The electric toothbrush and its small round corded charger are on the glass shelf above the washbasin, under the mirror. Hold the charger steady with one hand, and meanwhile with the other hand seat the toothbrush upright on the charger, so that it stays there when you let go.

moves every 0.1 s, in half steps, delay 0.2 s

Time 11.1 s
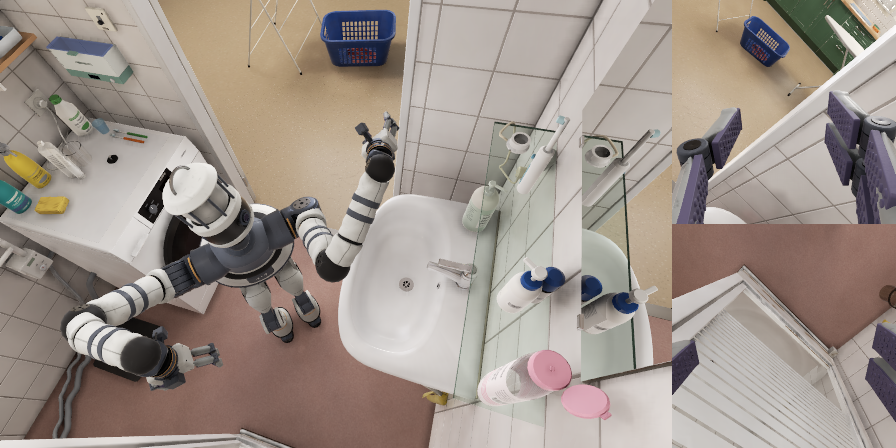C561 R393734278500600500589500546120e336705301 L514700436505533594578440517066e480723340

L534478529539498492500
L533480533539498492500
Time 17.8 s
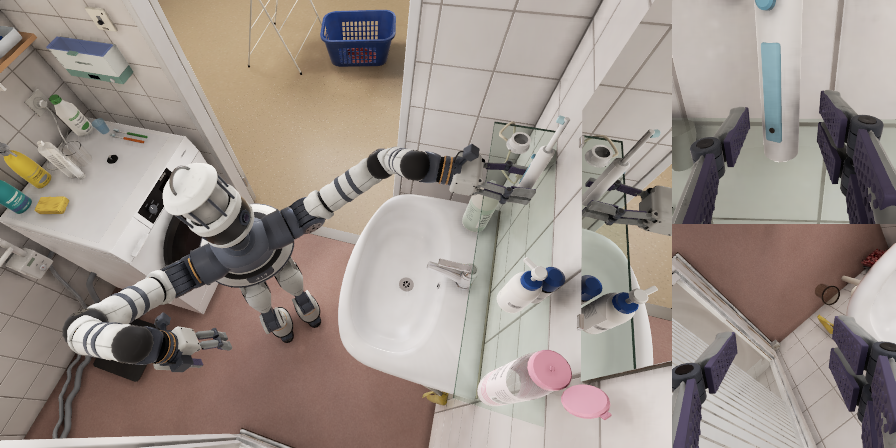C561 R407724291529595514578468554054e337707298 L586672363596501474474500404054e515722420

R551466541521492468500e507522478 L502502500500500500460
R551464541523494468500 L500500500500500500475
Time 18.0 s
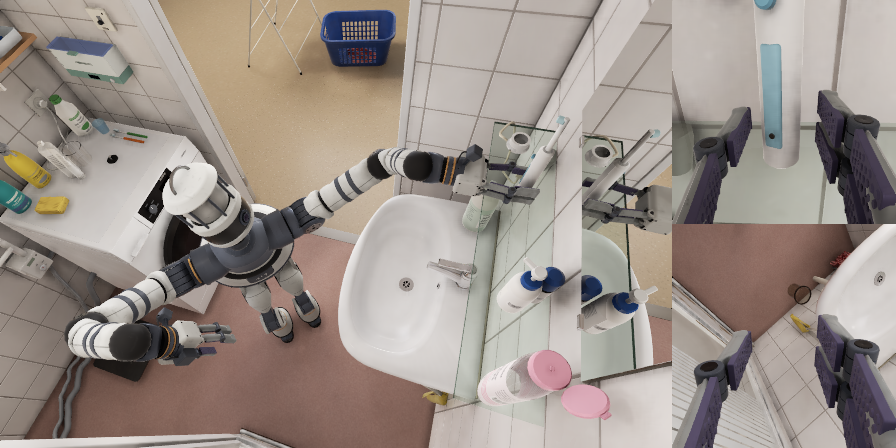C561 R411721294537591519574459554050e337708297 L587672362596500474474500404043e515722419

R549466539525494469500
R547466540526494471500
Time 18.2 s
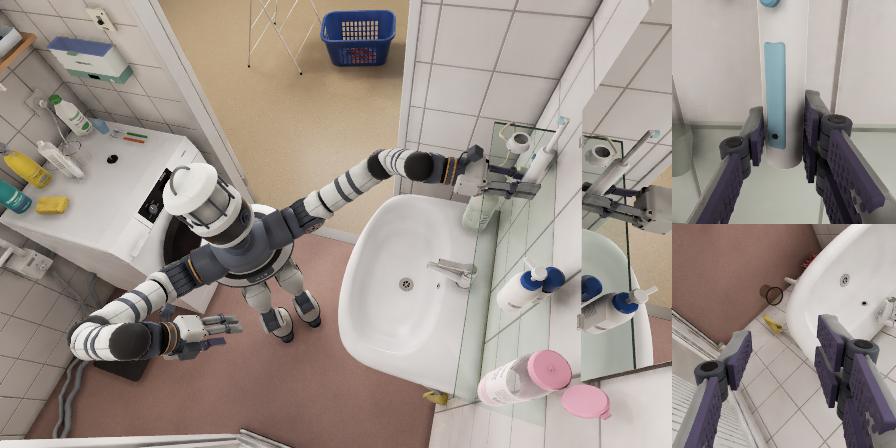C561 R417717298546585526567447553050e338710295 L587672362596500474474500404025e515722419

R547466540526496473500
R547466538529498474500
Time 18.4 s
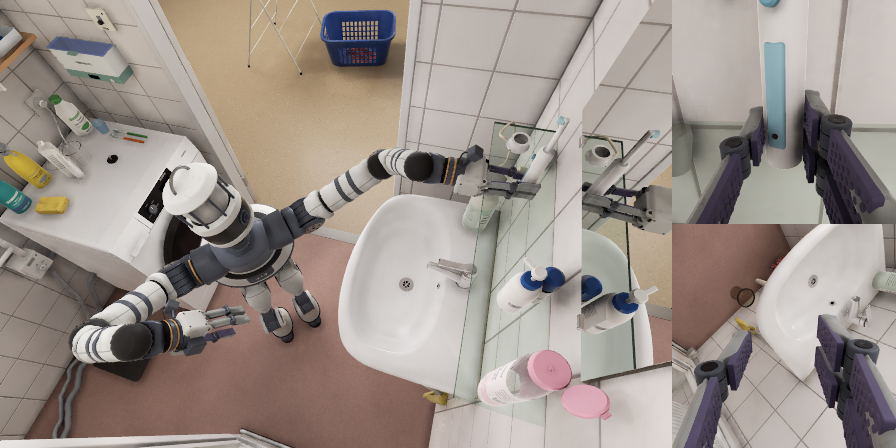C561 R422713303554577534559436549050e339711294 L587672362596500474474500404025e515722419

R545466538529498474500
R544468536531498474500
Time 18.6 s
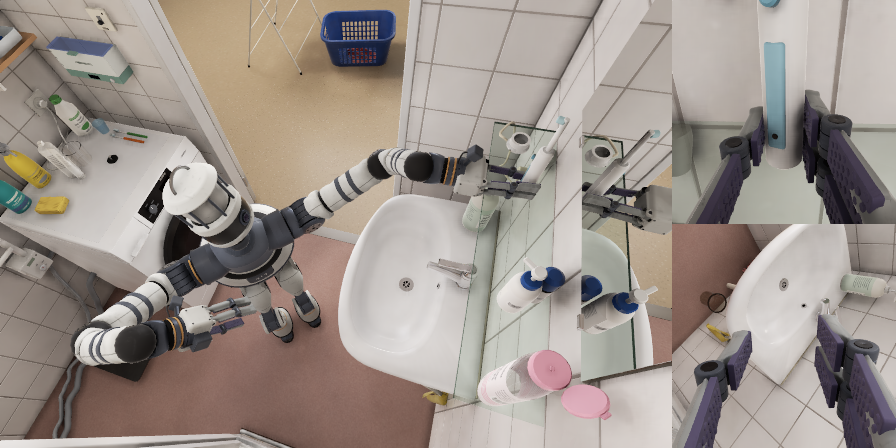C561 R428709308562565544550425542050e340712292 L587672362596500474474500404025e515722419

R542468537531500476500
R536472530528500481500e510520483
